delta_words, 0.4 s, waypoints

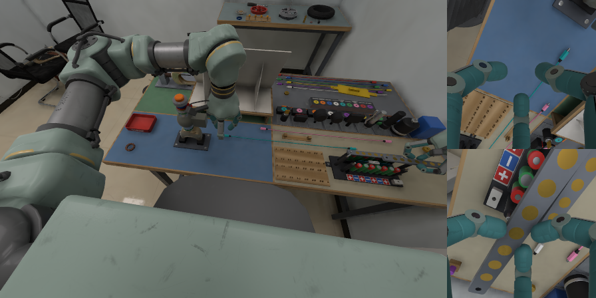R 697 491 241, 0 100 0, 19 0 98, 23, tips 0 -24 132, 15 10 131, -13 10 131. L -2 395 315, 0 100 0, -79 0 62, 33, tips 0 24 146, 21 -12 146, -22 -13 147. Base. Camera 616, 0 86 51, 100 0 0

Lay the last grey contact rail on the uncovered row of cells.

R left 39 down 4 away 4 ccw 1 close 15t500507496i500494499m501493498 L left 1 close 1t500500500i500500500m501500500 B500500500
